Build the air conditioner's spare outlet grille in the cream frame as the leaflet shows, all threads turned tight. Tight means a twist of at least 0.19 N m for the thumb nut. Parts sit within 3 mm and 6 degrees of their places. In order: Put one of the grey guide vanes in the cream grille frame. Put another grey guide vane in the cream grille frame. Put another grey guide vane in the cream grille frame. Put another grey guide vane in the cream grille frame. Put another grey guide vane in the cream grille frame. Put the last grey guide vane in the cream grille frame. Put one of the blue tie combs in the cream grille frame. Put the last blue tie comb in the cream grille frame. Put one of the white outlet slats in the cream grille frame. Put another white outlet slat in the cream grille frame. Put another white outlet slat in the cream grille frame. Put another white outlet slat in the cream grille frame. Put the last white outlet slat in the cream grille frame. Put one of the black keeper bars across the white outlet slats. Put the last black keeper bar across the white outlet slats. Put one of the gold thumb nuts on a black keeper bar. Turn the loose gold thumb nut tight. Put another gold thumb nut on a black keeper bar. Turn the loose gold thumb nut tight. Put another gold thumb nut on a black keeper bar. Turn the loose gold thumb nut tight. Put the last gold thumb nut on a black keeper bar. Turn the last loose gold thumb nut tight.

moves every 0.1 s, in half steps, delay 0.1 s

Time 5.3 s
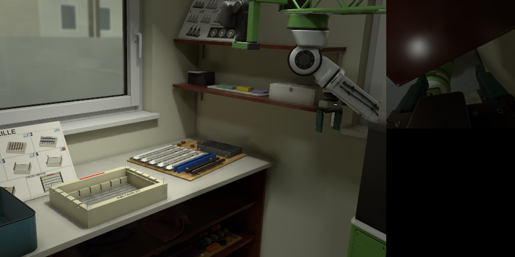C514 R648602658500600500589500546094e672574582

hold
B499503500
B496512500
B493523500
B490533500
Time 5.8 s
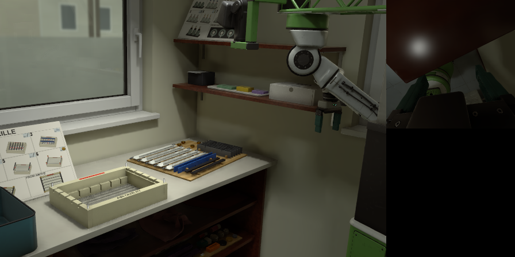C514 R645602656500600500589500546094e670574581

B488539500
B488541501
B488539501
B490533500
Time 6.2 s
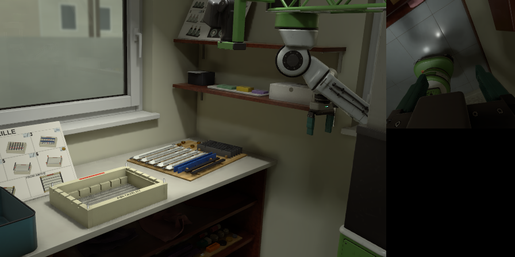C514 R632602644500600500589500546094e658574569

B492525500
B496514500
B500504502
B507496509
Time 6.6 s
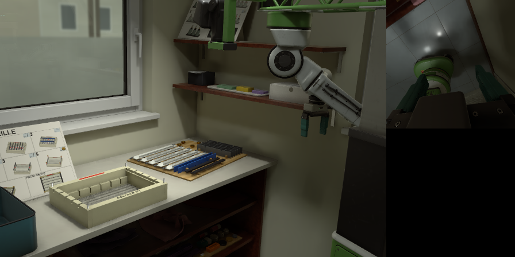C514 R625602637500600500589500546094e650574561

B514492519
B521488529
B527485537
B533482544
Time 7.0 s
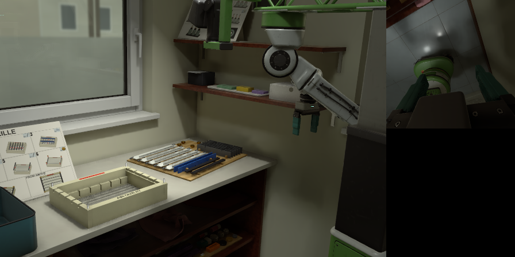C514 R617602646500600500585500552094e647574569

B538479550
B541478555
B543477558
B543477559
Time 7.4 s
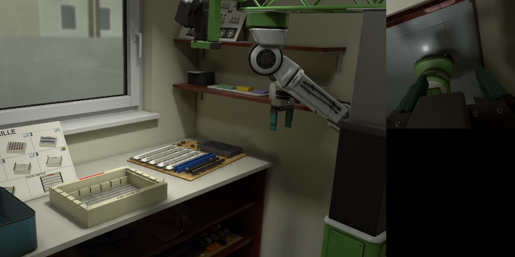C514 R594602664500600500576500565094e636574592

B543477558
B541478555
B537480550
B532482544
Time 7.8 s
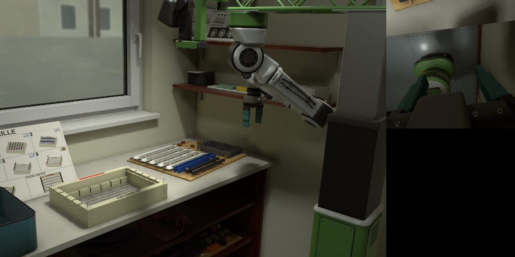C514 R566602679500600500564500577094e620574616

B527485537
B521488529
B514492519
B506496509
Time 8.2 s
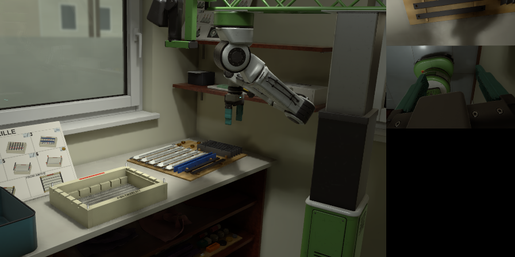C514 R548602686500600500556500583094e607574630

hold
hold
hold
hold
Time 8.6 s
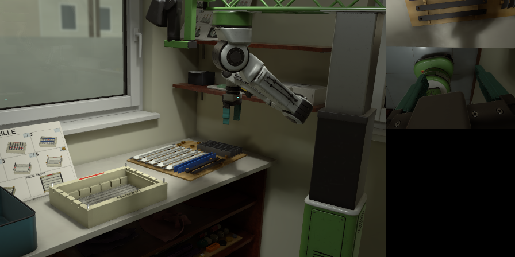C514 R547602686500600500555500583094e605574631

hold
R498504496499500502500
R496512492496500502500
R494520485493502502500
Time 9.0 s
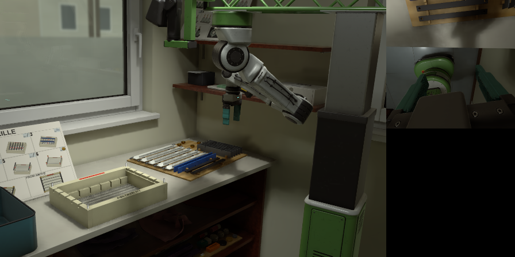C514 R546602686499600499555501583094e605575631

R491526480492502504500
R487530474491502505500
R481536469488500506500
R477542464485500506500e482530478
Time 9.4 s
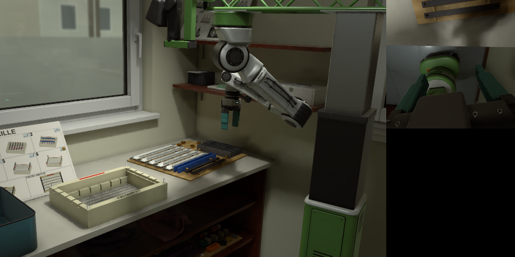C514 R544608681496600493556508582094e604578628

R472548458484502508500e477536471
R466550453483502509500e476536469
R458552446481502511500e473536466
R452552441480500512500e467540464
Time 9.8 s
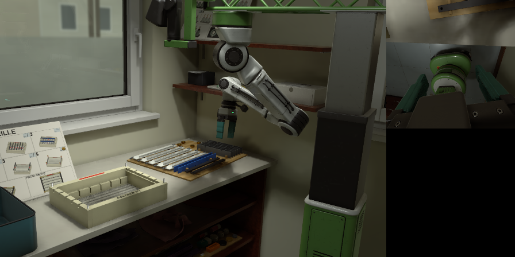C514 R538619672490598481556521580094e599584623

R444552438480500515500e463542463
R434550435479500517500e459544462
R424546432479498517500e452544464
R416540429478496518500e446542465
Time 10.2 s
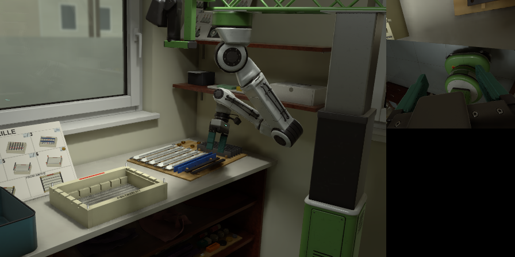C514 R525630658480592467553539576094e592593614

R409534428478496518500e441542466
R399528428478496521500e436542467
R391518429480494522500e430540470
R385508432483492522500e424538473
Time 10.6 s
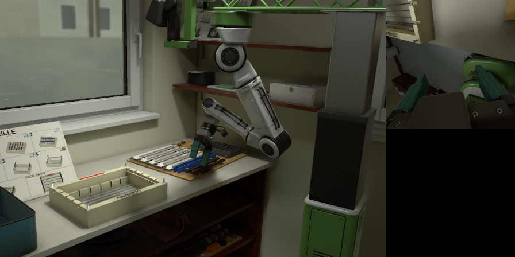C514 R505637643469582452543557569094e580602607

R379498434484492523500e421536478
R375490439486490524500e417534483
R374478443489488524500e413530490
R373468448491488524500e413524497
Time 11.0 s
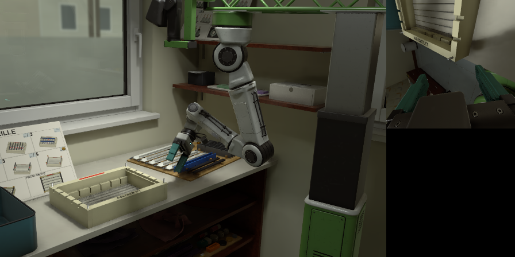C514 R479636629460570441528571565094e563610602

R375460452494488523500e412520502
R378452457499486524500e411516509
R383448464501484524500e412510517
R390444469503484522500e415506524
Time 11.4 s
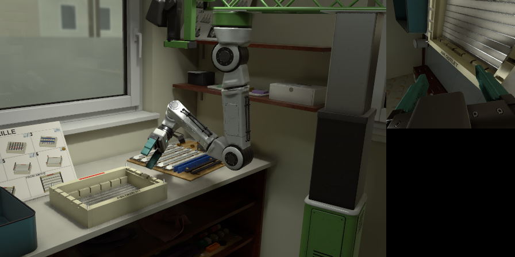C514 R456629620455561435511576564094e544614603

R397442472507484521500e418502532
R405440478511484519500
R414442483512482517500
R423448485516482515500e431488548
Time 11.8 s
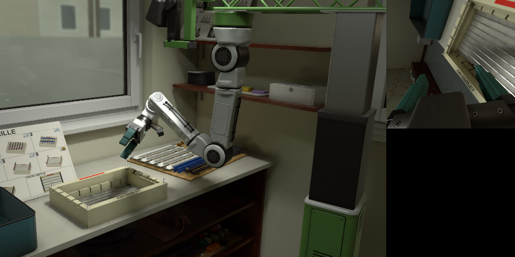C514 R431615614455558432489572568094e526615609

R432454489518484512500e441484555
R440460498523486510500e447482563
R449468500524484509500e452480564
R459478503525484504500e460478563
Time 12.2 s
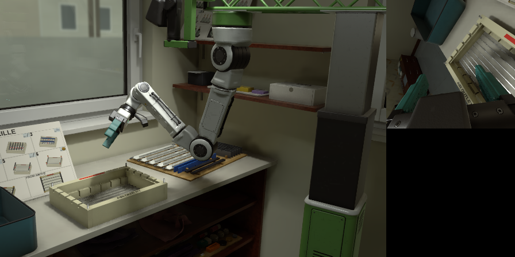C514 R417606612458564435475560576094e512612621

R468488508526486503500e466474565
R476498514526488500500e476472565
R483506522527490498500e481472566
R489514527528490494500e486470566
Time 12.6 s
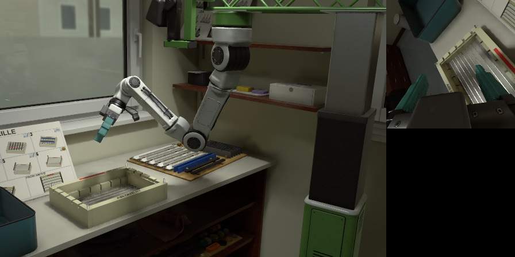C514 R411604615464575445466545583094e505606635

R497524533529490492500e492468565
R503528538527492491500e499468563
R509534543526494490500e506468561
R516536548526494490500e508468557
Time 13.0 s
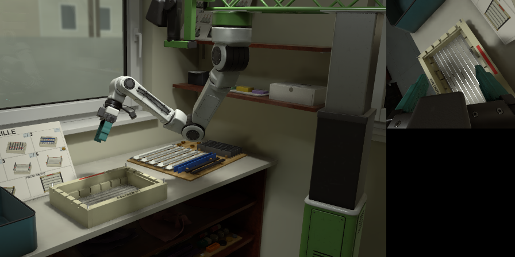C514 R410610622471587459463529588094e503600648

R520540552526496487500e511468554
R525540553524496486500e513470551
R527540552523496487500e516470548
R532540553521498486500e519472543
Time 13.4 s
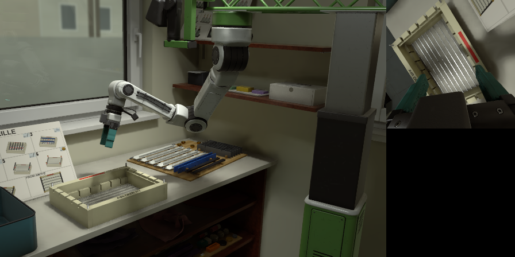C514 R415618633481595475462516591094e505593660

R533538555518500486500e519474538
R535534553517500488500e518474535
R534532550517498488500e518476532
R534528545514498488500e516478528
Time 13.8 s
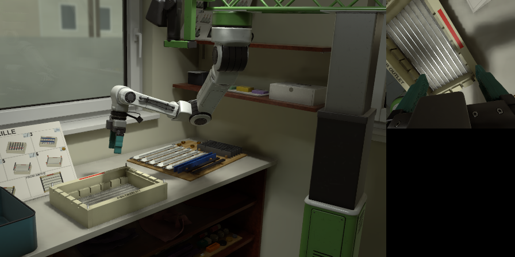C514 R422626644490599488463507592094e509587668

R530526539512500489500e514482524
R528522535510500490500e514484518
R525516530509500492500e512486514
R520512523507500495500e510488513
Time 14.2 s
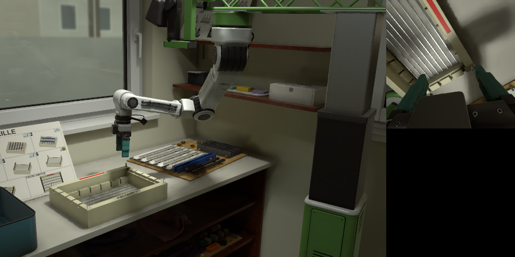C514 R428632652497600497462502593094e512583673

R515510517505502497500e507492511
R510506510
R505502504501500498500
hold
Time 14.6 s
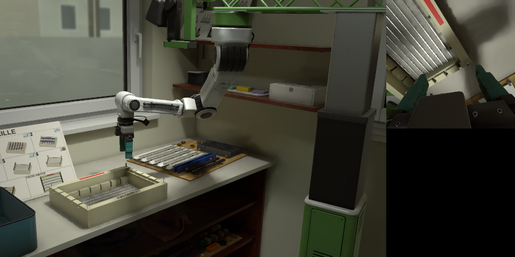C514 R431634656499600500463500593094e514582675

hold
R500498500
hold
hold
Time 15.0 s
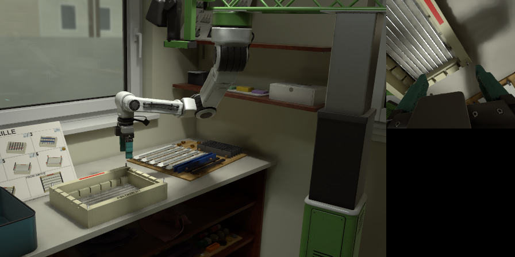C514 R431634656500600500463500593094e514582676

R498498499
hold
hold
hold
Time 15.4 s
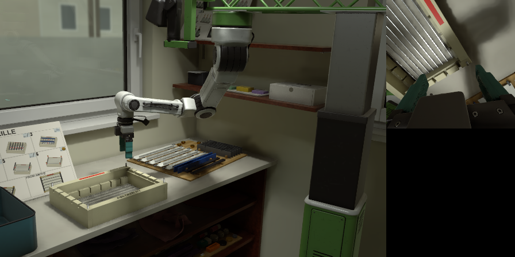C514 R431633655500600500463500593094e514582676

hold
R500498500
Re499504502
hold
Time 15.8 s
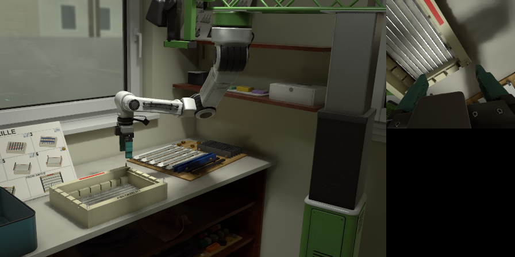C514 R431633656500600500463500593094e514582676

Re498510503
Re498512506
R501498498e498516506
Re496514505
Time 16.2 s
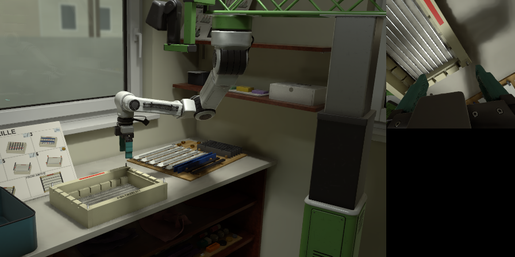C514 R431633656500600500463500593094e513584676

Re495516506
Re495518506
Re494520508
R500498500e494520508
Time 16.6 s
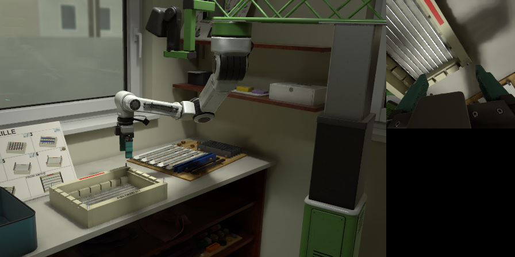C514 R431633655500600500463500593094e513587677

Re494522508
Re493524509
Re493526509
Re491526508
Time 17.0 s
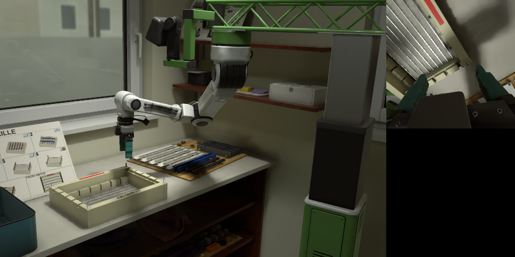C514 R431633655500600500463500593094e511592679

Re490524510
Re490524510
Re490524510
Re488524508
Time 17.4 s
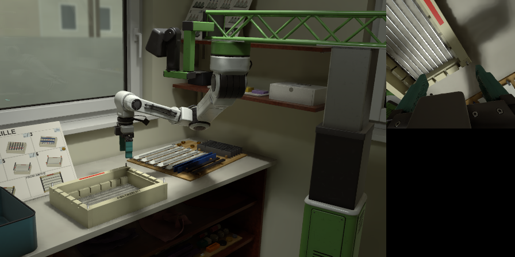C514 R431633655500600500463500593094e510597681

Re488524508
Re488524508
Re488524508
Re488522508
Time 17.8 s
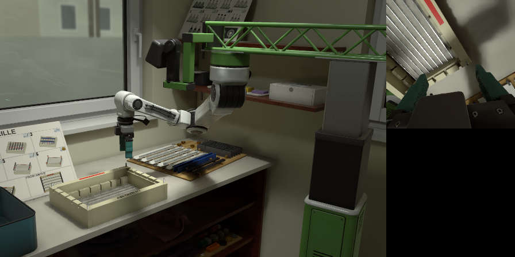C514 R431633655500600500463500593094e507602683

Re488516511
Re489510514
Re490508515
Re490506515
